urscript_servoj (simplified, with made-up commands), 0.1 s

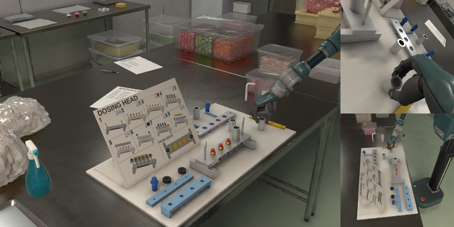R joints 75 80 -117 117 30 -25 54, 418 -282 62, -1 0 -100, 94 34 -1, 24, tips 15 26 124, 24 66 125, 7 65 125, -10 41 61, -21 40 55. Torso joints 777. Base. Camera 63 1232 861, 43 -78 -45, -88 -47 -1
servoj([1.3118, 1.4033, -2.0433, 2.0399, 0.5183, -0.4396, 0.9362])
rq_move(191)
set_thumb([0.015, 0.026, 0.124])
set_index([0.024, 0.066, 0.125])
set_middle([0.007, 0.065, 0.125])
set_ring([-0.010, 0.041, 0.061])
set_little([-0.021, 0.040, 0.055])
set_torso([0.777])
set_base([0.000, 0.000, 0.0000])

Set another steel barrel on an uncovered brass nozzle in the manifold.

servoj([1.3465, 1.4218, -2.0428, 2.0648, 0.5807, -0.4618, 0.8808])
rq_move(231)
set_thumb([0.016, 0.045, 0.119])
set_index([0.023, 0.054, 0.122])
set_middle([0.006, 0.055, 0.121])
set_ring([-0.010, 0.041, 0.058])
set_little([-0.021, 0.040, 0.053])
set_base([0.000, 0.000, 0.0001])
